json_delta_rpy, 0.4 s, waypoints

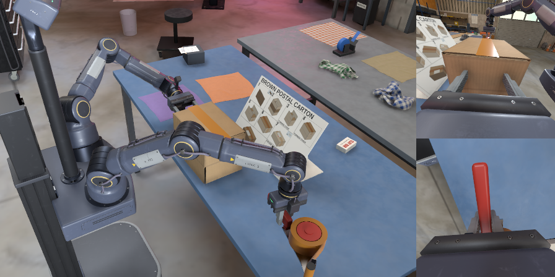R 486 -630 133, 0 0 -100, 98 -18 0, 22. L 511 26 148, -1 -99 -14, -100 1 0, 81. Base. Camera -143 -1200 1083, 41 68 -61, 86 -51 1

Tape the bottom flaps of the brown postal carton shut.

{"right": {"position": {"x": 0.1, "y": -0.4, "z": 1.4}, "rotation": {"roll": -0.6, "pitch": -0.1, "yaw": 0.0}, "grip": 0.00}, "left": {"position": {"x": -2.5, "y": -60.4, "z": 0.1}, "rotation": {"roll": 0.0, "pitch": 0.0, "yaw": 0.1}}, "base": {"forward": 0.1, "left": 0.0, "turn_left": 0.0}}
